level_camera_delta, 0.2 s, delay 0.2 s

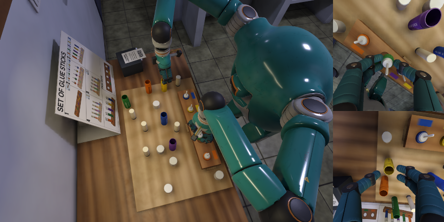R -23 669 558, 1 100 -1, 38 -2 -92, 36, tips 0 -27 145, 12 26 146, -12 26 146. L 123 689 278, -1 100 0, -79 -1 61, 22, tips 0 19 145, 12 -20 147, -12 -19 146. Base. Camera 780, -1 87 49, 100 1 0

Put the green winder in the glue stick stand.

R500500500500500500501t500500500i500501500m500500500 L513529500500500499486t500490496i500508497m500509497 B500500500
